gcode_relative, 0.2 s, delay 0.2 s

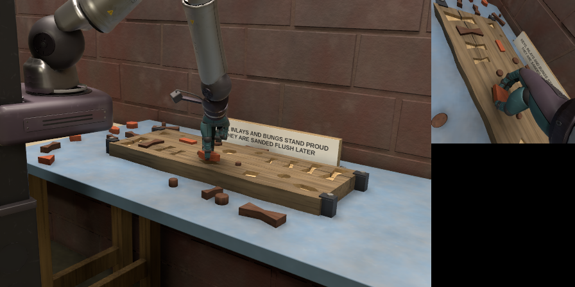R 461 -59 71, -2 2 -100, 71 70 0, 29, tips 15 25 124, 24 68 125, 6 68 125, -10 43 56, -22 41 51. Base. Camera -400 -976 444, 67 69 -27, 72 -69 3

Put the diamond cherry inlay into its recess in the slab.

G91 G1 X-0.8 Y-0.3 Z-8.9 A0.0 B0.0 C0.0 S14.1
